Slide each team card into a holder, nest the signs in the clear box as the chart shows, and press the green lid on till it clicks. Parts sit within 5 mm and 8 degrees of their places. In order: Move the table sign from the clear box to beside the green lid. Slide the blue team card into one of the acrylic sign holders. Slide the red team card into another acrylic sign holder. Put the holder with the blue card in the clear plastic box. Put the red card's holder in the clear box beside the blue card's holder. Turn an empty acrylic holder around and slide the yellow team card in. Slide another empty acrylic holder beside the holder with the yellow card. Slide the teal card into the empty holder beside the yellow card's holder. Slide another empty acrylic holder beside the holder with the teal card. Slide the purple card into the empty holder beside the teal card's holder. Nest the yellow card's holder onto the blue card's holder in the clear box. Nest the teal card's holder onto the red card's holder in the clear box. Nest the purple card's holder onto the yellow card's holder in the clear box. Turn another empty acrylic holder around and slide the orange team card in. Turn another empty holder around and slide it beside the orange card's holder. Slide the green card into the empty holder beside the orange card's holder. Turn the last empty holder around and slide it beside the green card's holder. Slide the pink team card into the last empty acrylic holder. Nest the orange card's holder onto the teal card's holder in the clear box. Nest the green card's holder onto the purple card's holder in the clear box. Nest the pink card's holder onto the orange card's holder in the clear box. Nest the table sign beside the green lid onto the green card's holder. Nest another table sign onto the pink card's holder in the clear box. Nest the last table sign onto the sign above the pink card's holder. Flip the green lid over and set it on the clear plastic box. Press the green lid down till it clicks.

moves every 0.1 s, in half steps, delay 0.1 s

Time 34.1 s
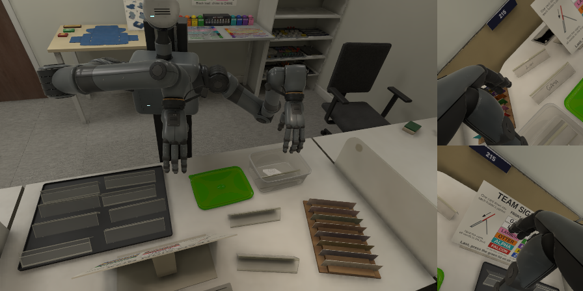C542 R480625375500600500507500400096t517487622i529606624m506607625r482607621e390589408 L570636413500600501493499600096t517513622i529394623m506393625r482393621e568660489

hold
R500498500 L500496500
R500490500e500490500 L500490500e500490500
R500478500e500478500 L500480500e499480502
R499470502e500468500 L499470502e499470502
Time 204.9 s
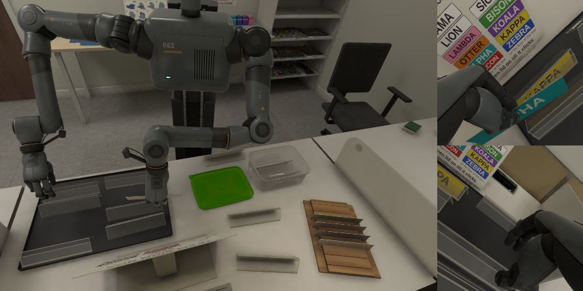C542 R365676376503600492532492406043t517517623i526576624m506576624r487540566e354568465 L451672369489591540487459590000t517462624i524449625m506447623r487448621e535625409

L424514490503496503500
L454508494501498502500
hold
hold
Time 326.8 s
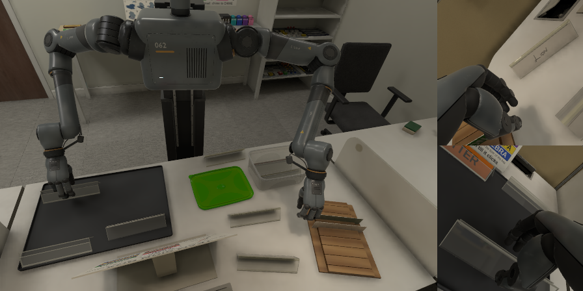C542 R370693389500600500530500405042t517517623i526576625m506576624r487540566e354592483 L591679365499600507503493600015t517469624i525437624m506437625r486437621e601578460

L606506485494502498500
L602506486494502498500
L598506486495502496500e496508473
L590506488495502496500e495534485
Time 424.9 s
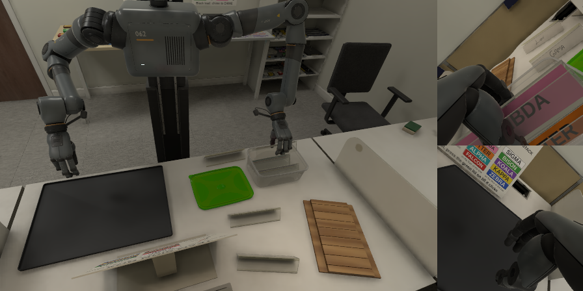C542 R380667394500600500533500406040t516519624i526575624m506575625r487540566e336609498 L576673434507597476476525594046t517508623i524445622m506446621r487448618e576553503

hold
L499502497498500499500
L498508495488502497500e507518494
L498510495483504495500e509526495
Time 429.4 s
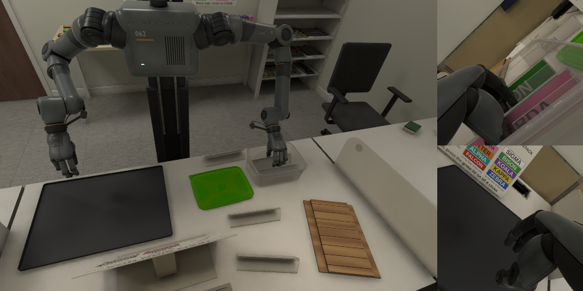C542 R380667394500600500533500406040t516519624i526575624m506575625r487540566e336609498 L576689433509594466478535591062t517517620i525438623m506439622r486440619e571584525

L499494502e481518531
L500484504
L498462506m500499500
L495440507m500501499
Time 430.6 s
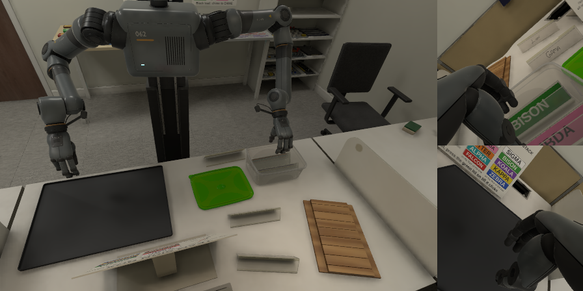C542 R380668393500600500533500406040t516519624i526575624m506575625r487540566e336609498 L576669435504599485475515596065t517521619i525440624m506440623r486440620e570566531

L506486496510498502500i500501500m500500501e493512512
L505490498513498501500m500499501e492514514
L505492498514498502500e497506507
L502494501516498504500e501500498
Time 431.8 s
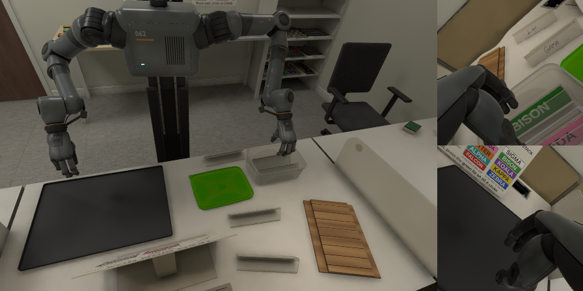C542 R380667394500600500533500406040t516519624i526575624m506575625r487540566e336609498 L576671428500600500472500596064t517521619i525441623m506440624r486440621e571578527

L503554477
L503550486
L505530483
L507510473
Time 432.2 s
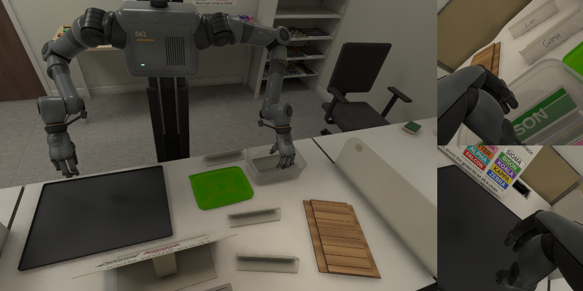C542 R380667394500600500533500406040t516519624i526575624m506575625r487540566e336609498 L577682423500600500472500596064t517521619i525441623m506440624r486440621e572588523

L512502466i500500501
L513500464500498500500m500498501
L512500466i500499501m500497502
L510496470
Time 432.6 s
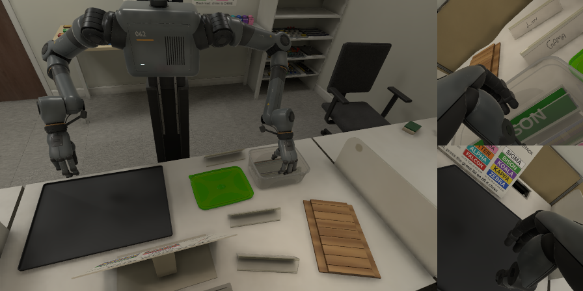C542 R380668394500600500533500406040t516519624i526575624m506575625r487540566e336609498 L579683416500600500471500596064t517521619i525441624m506440625r486440621e573591517

L505478489i500499500m500497501
L495456507m500498500
L478438511m500501499
L460430503m500502499
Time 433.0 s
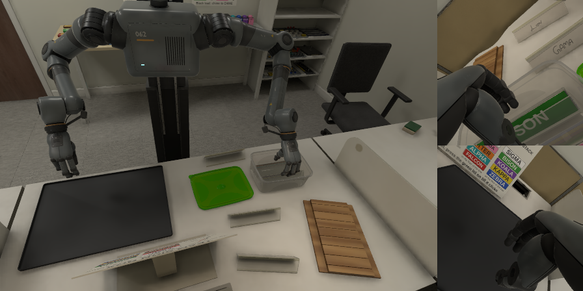C542 R380668393500600500533500406040t516519624i526575624m506575625r487540566e336609498 L579677414500600500471500596066t517521619i525440625m506437626r486440621e575583517

L431450494m500502499e503472503
L407478486e500512494
L394492480e497544490
L391494481
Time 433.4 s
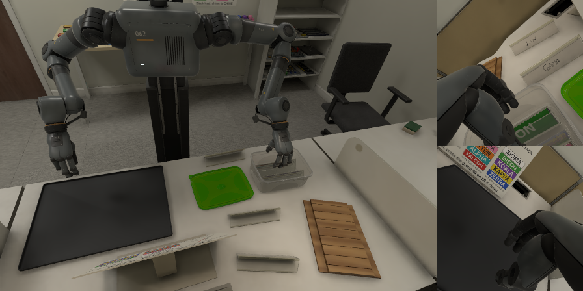C542 R380667394500600500533500406040t516519624i526575624m506575625r487540566e336609498 L563667412500600500471500596065t517521619i525440625m506439625r486440621e575584516

L391494481
L391492481
L389494481
L391494481
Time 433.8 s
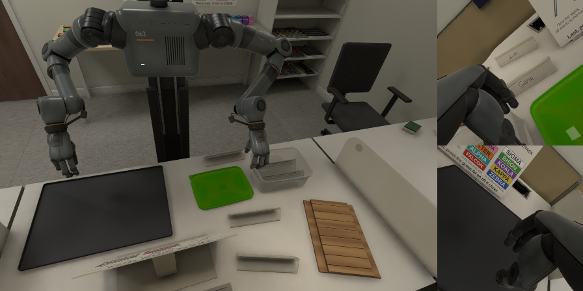C542 R380667394500600500533500406040t516519624i526575624m506575625r487540566e336609498 L539666408500600500471500596065t517521618i525440625m506439625r486440621e572600510

L391494481e474574446
L394494480e468570440
L404496482
L421496487
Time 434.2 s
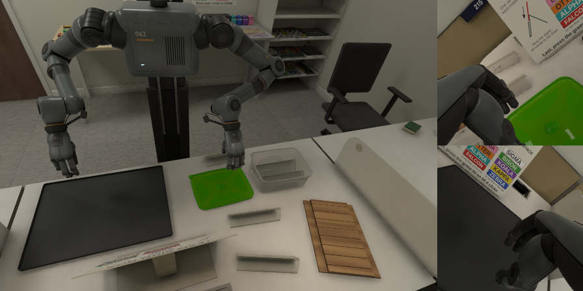C542 R380667394500600500533500406040t516519624i526575624m506575625r487540566e336609498 L516664404500600500471501596065t517521618i525440625m506439625r486440621e565616498

L453498494
hold
hold
hold
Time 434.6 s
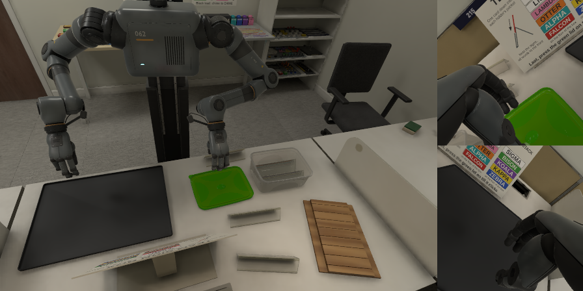C542 R380668394500600500533500406040t516519624i526575624m506575625r487540566e336609498 L507664403500600500471500596065t517521618i525440625m506439625r486440621e562620495

hold
hold
B500500502
B500500510
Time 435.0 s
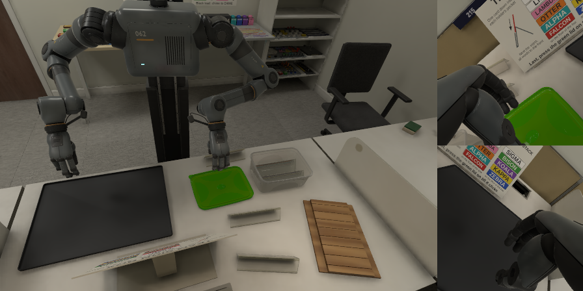C542 R380668394500600500533500406040t516519624i526575624m506575625r487540566e336609498 L507664403500600500472500596065t517521618i525440625m506439625r486440621e562620495

B500500522
R503500499 B500500535
L502500501 B500500546
B500500555
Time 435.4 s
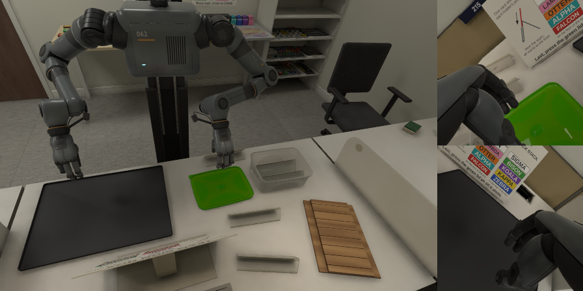C542 R388668389500600500540500408040t516519624i526575624m506575625r487540566e337609487 L515664408500600500465500594065t517521618i525440625m506439625r486440621e562620505

L502500501 B500500562
R502498501 B500500568
L502500501 B500500574
R501500498 B500500578
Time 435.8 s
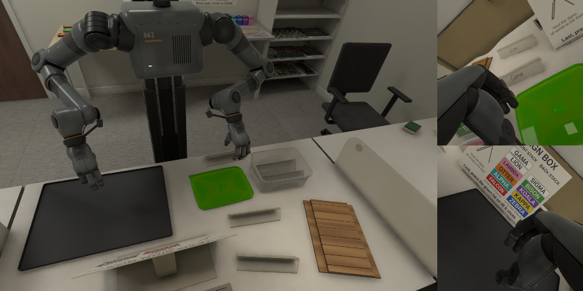C542 R411667379500600500557500418040t516519624i526575624m506575625r487540566e342609465 L532664422500600500448500585065t517521618i525440625m506439625r486440621e559620528

R501500498 B500500580
B500500579
B500500577
B500500573
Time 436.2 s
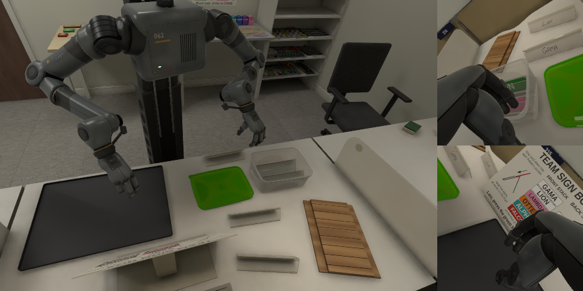C542 R441667374500600500574500433040t516519624i526575624m506575625r487540566e354609441 L548664444500600500429500570065t517521618i525440625m506439625r486440621e550620553

B500500568
B500500561
B500500553
R498500501 B500500543
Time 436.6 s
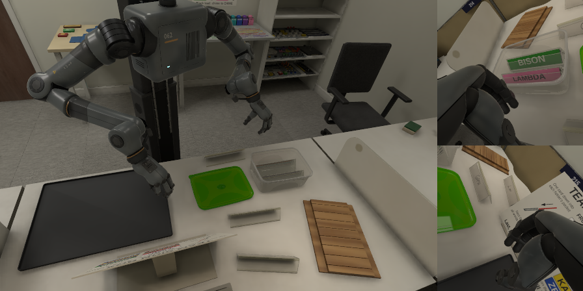C542 R467667375500600500586500449040t516519624i526575624m506575625r487540566e367609425 L558664465500600500417500555065t517521618i525440625m506439625r486440621e539620571

B500500532
R497500499 L499498498 B500500521
B500500509
R497500499 L498500496
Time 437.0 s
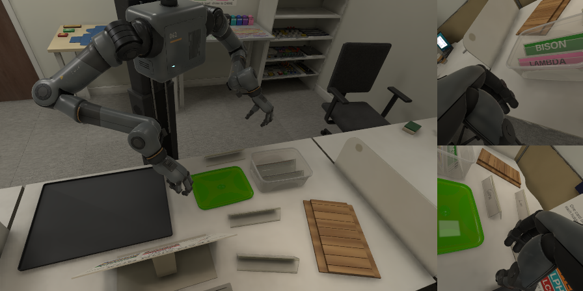C542 R478667377500600500590500457040t516519624i526575624m506575625r487540566e373609419 L561664474500600500412500548065t517521618i525440625m506439625r486440621e534620577

hold
hold
hold
hold
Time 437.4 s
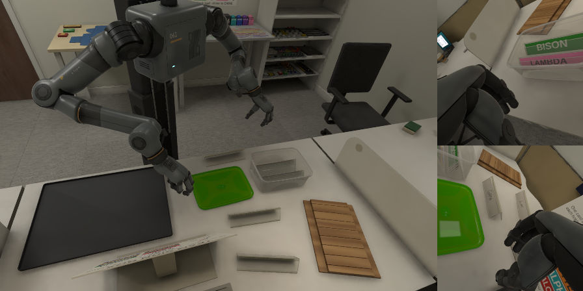C542 R477667377500600500590500457040t516519624i526575624m506575625r487540566e372609419 L561664474500600500412500548065t517521618i525440625m506439625r486440621e534620577

E495502
E474508
E447517
E428523
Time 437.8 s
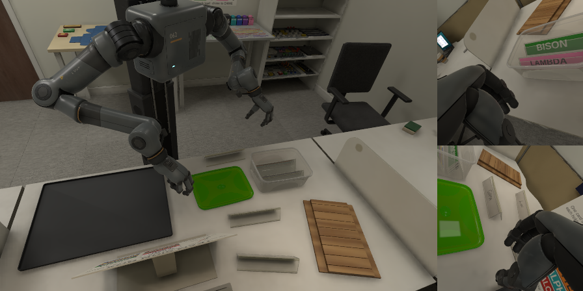C542 R477667377500600500590500457040t516519624i526575624m506575625r487540566e372609419 L561664474500600500412500548065t517521618i525440625m506439625r486440621e534620577

E431523
E454515
hold
hold
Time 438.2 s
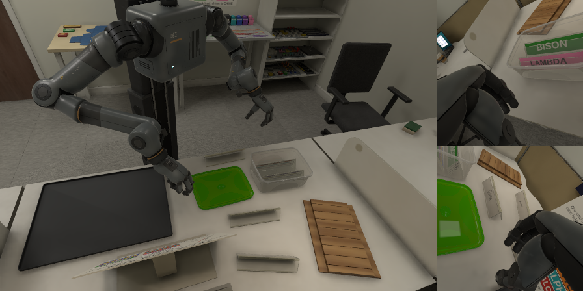C542 R477667377500600500590500457040t516519624i526575624m506575625r487540566e372609420 L561664474500600500412500548065t517521618i525440625m506439625r486440621e534620577

hold
hold
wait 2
R510506529503510500500t501498500i500501500m500502500 L492502488500510500500t500489504i501485500m500486500r499485500
R522512558508522500500 L483504475499522499500t500483505
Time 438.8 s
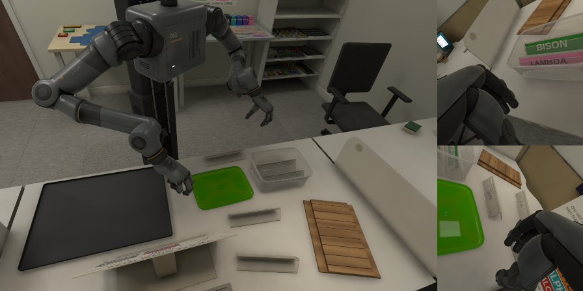C542 R477668377500600500590500456040t516519624i526575624m506575625r487540566e373611421 L560664473500600500412500548065t517521619i525439625m506439625r486439621e534620577

R531514577511530501500m500501500 L479506468499528499500t500480504i501489500
R534516585511532501500 L478506463497532500500t500482502
R535516590511534501500 L477506462497534500500t500487500
R535516590511534501500 L477506462496534498500t500489500
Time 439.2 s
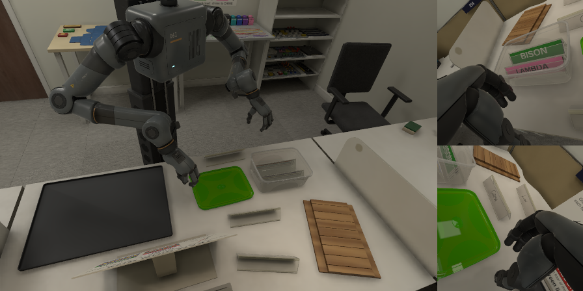C542 R484671395500600508578505437043t517517624i526576624m506576625r487540566e379624434 L556665466501600499425502566055t517497624i526426625m506426625r485425621e537620574

R535516590513534499500 L475508460496532498500t500488500
R535518590513534499500 L475506460497532497500t500498500i500501500
R533518588513534502500 L475506460499534499500t500495500i500503500m500501500
R533516588513532502500e543526563 L477510462497534500500t500495500i500499500m500499500
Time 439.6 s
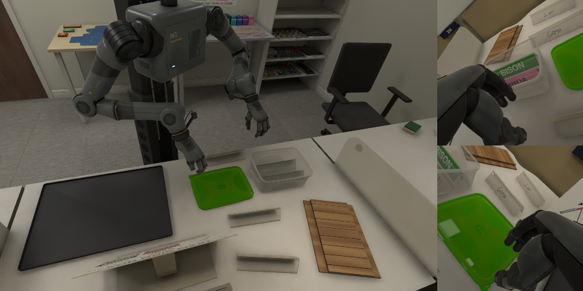C542 R491675414504599516559511420043t517517624i526576624m506576625r487540566e389633450 L550667457502600497444504583045t517487624i526426625m506425625r485425621e540620570

R533518588513532499500e542518562 L477524462497532500500t500496500i500501500m500501500
R532520587513532499500e541514560 L478542466497530500500t500493499i500502499m500502499
R526528571511526501500e528512526 L484552476497522500500t500498500i500499500m500499500
R520534552507520502500e518508502 L491554487497512500500m500499500
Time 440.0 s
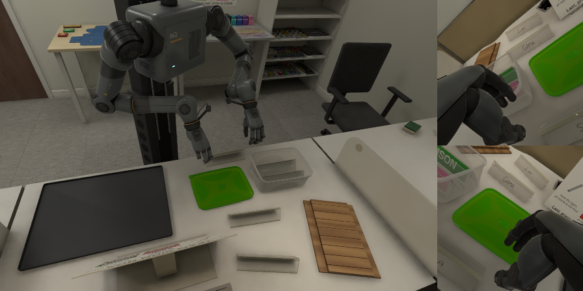C542 R498679433509597523538519409043t517517624i526576624m506576625r487540566e397637460 L545673450502600495465506593037t517481623i526428624m506427624r485425621e542621565

R509524525503510500500e509504498 L496536493
R501508507
R499502501 L499502501500500500500
hold
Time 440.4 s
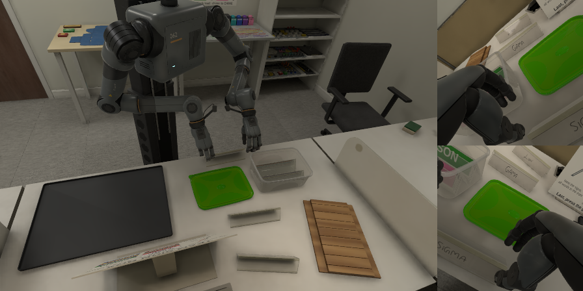C542 R500683438510596525531520407043t517517624i526576624m506576625r487540566e398637460 L545679448502600494468506595039t517481624i526425625m506426624r485425621e541623564

R500502500503500500500 L500496500
R501512499508500500500 L497476500
R503524500513498502500e505506482 L491454502e515484505
R506534500510498502500e507506478 L480452507500498500500
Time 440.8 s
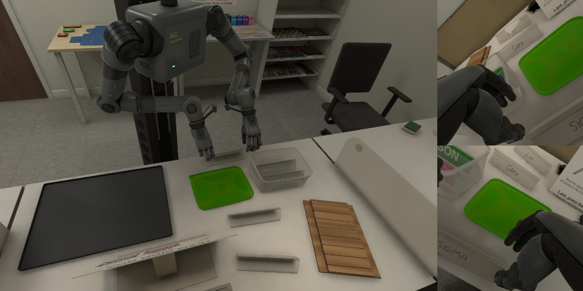C542 R500685439510595529531524408043t517517624i526576624m506576625r487540566e399638459 L544676448502600494468506595039t517481624i526425625m506426624r485425621e543621565

R508538500506500500500e508504488 L470470511
R508540503503500500500e509504495 L474516510
R508536503 L484560506
R505520503 L491572502
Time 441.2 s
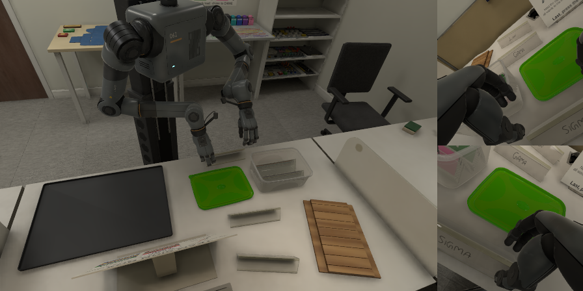C542 R502693439509594532532528410043t517517624i526576624m506576625r487540566e401639457 L539675450502600494467506594039t517481624i526425625m506426624r485425621e540623566

R503506500 L494558503
L496532501
hold
L499500501
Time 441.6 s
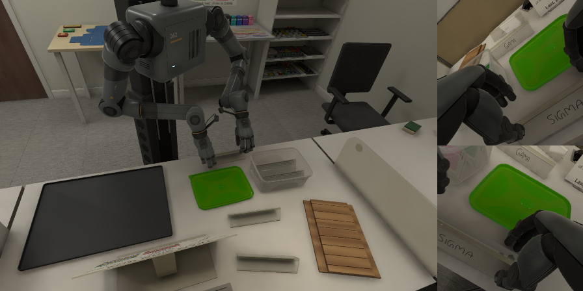C542 R502695439509594532532528410043t517517624i526576624m506576625r487540566e401639457 L538685451502600494467506594039t517481624i526425625m506425624r485425621e537625566

hold
Lt500508500i500503500m500503501r500504500
Lt502510501r500502501
Lt503510501r500502501
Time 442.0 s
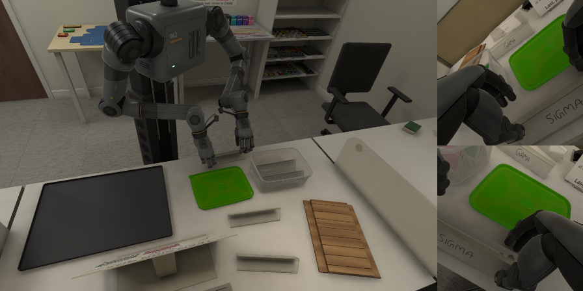C542 R502695439509594532532528409043t517517624i526576624m506576625r487540566e401639457 L538685451502600494467506594042t517485624i526427625m506427625r485427621e537625566

Lt502508501i500502501m500503501r500503501
Lt501507500i500502500r500504500
Lt500508500i500502500m500503500r500504500
Lt499508499i500503500m500504499r500504499
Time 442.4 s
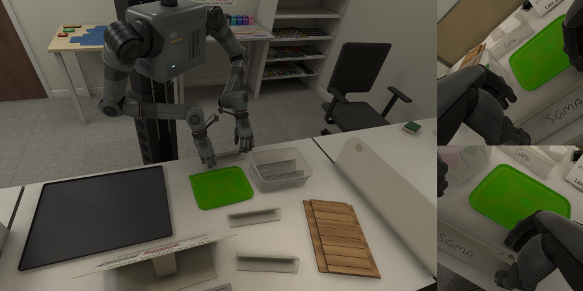C542 R502695439509594532532528409043t517517624i526576624m506576625r487540566e401639457 L538685451502600494467506594050t519496625i526430625m506430626r485430622e537625566

Lt499507499m500504499r500504499
Lt499507499i500503501m500504500r500504499
Lt499506499i500503500m500504500r500504500
Lt499506499i500504500m500504500r500503500
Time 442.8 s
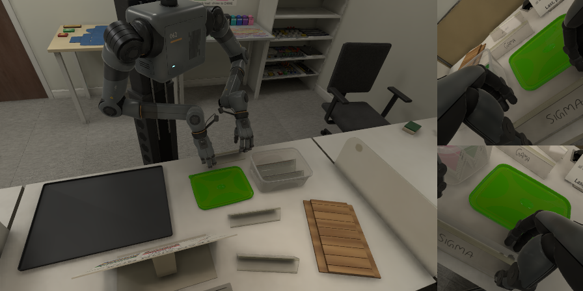C542 R502695439509594532532528409043t517517624i526576624m506576625r487540566e401639457 L538685451502600494467506594056t518506624i525433626m506435625r486435621e537625566

Lt499507498i500505499m500503499r500502500
Lt499507498
Rt500503500i500498500m500497500
Rt500505500i500496500m500495500
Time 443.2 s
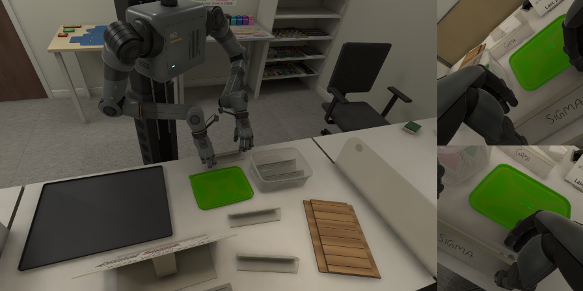C542 R502695439509594532532528409043t517517624i526576624m506576625r487540566e401639457 L538685451502600494467506594059t517514622i525438625m506439625r486438621e537625566

Rt500505500m500495500
Rt500505500i500496500m500495500
Rt500504500i500496500m500495500
Rt500504500m500495500
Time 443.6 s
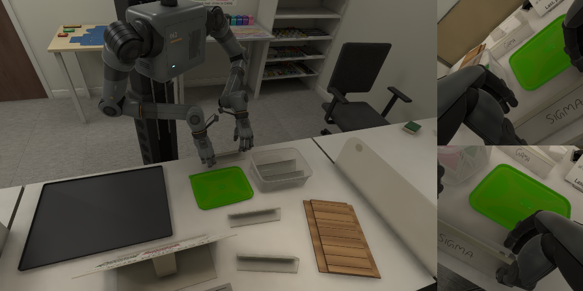C542 R502695439509594532532528409032t517523624i526571624m506570625r487540566e401639457 L538685451502600494467506594061t517515621i525438625m506439624r486438621e537625566

Rt500499500i500497501m500500499
Ri500497501m500501500
Ri500496500m500501500
Ri499493500
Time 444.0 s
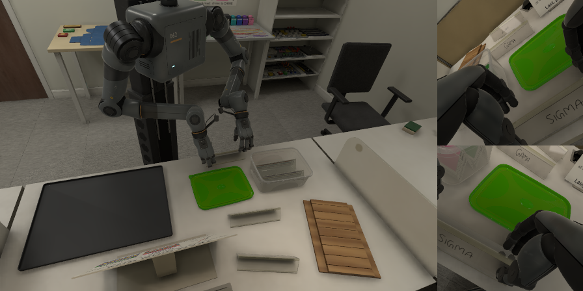C542 R502695439509594532532528409030t517522624i525567625m506570625r487540566e401639457 L538685451502600494467506594061t517515621i525438625m506439624r486438621e537625566

Ri499494500
Ri499494500
Rt500506499i500498499m500497499
Rt500510499m500496499r500500498
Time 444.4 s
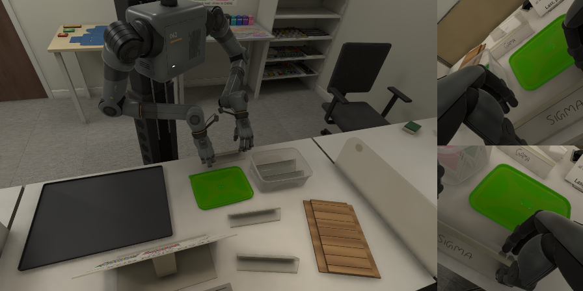C542 R502695439509594532532528409028t517521624i525561625m506569625r487540566e401639457 L538685451502600494467506594061t517515621i525438625m506439624r486438621e537625566

Rt500510498r500500497
R500500497507500502500i500496499r500500497
R500500494515500505500m500497499r500500497
R502500493519500507500t501507499m500496499e515508478
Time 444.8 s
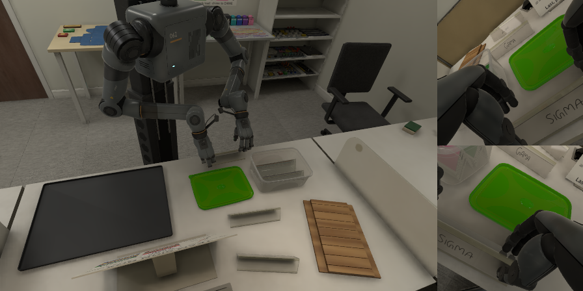C542 R502694439507593537531533411025t517524623i525562625m506568624r487540563e402639457 L538685451502600494467506594061t517515621i525438625m506439624r486438621e537625566

R505500493518500508500r500501498
R503498492517500507500e515508468
R502498493518500505500e513506472 L497502497
R502500493519500507500 L482508486
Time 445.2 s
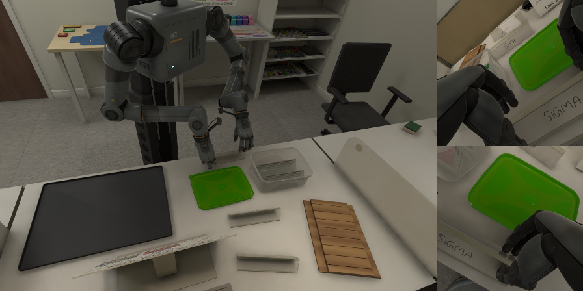C542 R503694438503587549529546416025t517523624i525561625m506567624r487541561e405641451 L538685451502600494467506594061t517515621i525438625m506439624r486438621e536625566

R502500493519498507500 L466516477
R503500492517498507500 L456522475
R503500492515500505500 L453522472
L455520471e482524468
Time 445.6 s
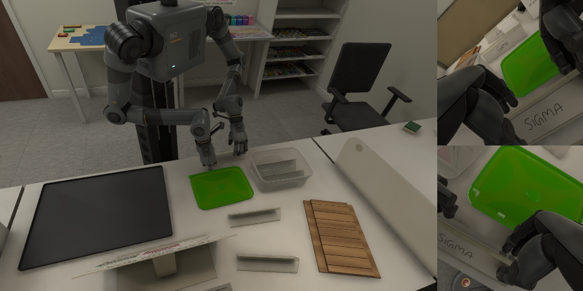C542 R503693436499580560527558423025t517523624i525561625m506567624r487541561e409642449 L529689445502600494467506594061t517515621i525438625m506439624r486438621e532631560

R501500499504500502500 L458518474
L475512484
hold
hold
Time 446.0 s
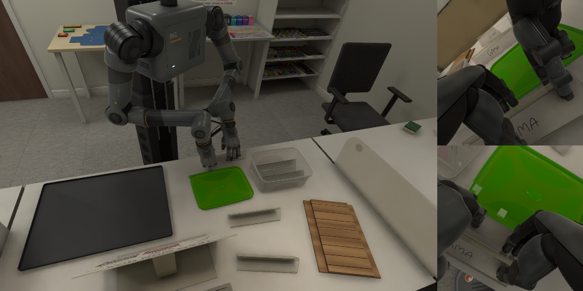C542 R503693436499579562527560424024t517523624i525561625m506567624r487541561e410643449 L523691441502600494467506594061t517515621i525438625m506439624r486438621e529634556

hold
hold
L499510501501504501500
L496522501
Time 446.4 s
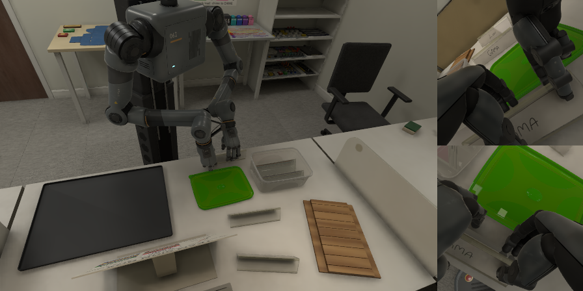C542 R503693436499579561527559424024t517523624i525561625m506567624r487541561e410643449 L523692442502600494468506595061t517515621i525438625m506439624r486438621e529634556

L497524503501504499500
L499520501
L500512500
hold
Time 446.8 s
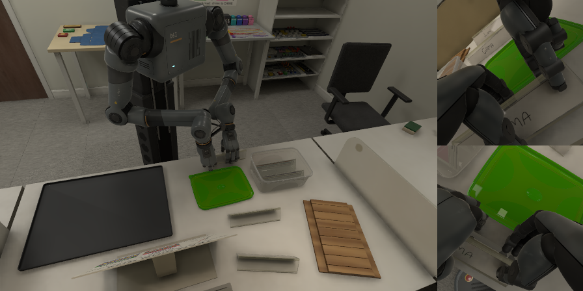C542 R503693436499579561527559424024t517523624i525561625m506567624r487541561e410643449 L523696442502600495470505595061t517515621i525438625m506439624r486438621e529635556

hold
Lt499494501i500503500m500503500r500503500
Lt498494501i500505498m500505497r500505498
Lt499494501i500505498m500505497r500505498
Lt500493501i500505498m500505497r500505498
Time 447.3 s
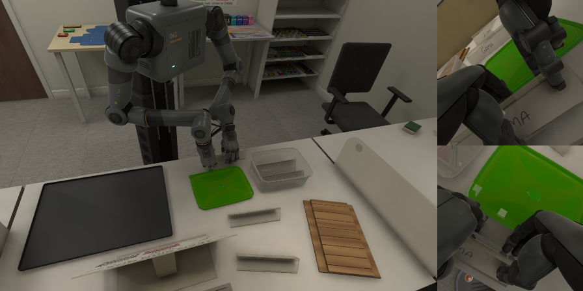C542 R503693436499579561527559424024t517523624i525561625m506567624r487541561e410643449 L523696442502600495470506595050t515509622i524443623m506443622r486442620e529635556

Lt501492501i500505498m500505497r500505498
Lt501488502i500505498m500505497r500505498
Lt501487502i500505498r500505498
Lt501486502
hold
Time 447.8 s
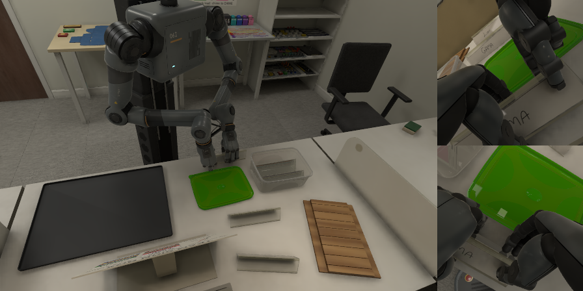C542 R503693436499579561527559424024t517523624i525561625m506567624r487541561e410643449 L523696442502600495470506595045t516506623i524444623m506444621r487445619e529635556

Lt501489501
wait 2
R499500501t500504500i500499500m500499500
Rt500499500i500499500m500499500
R499498501i500501500m500501500
R497494500t500498500i500501500m500502500
R488476495t500498500i500502500m500503500
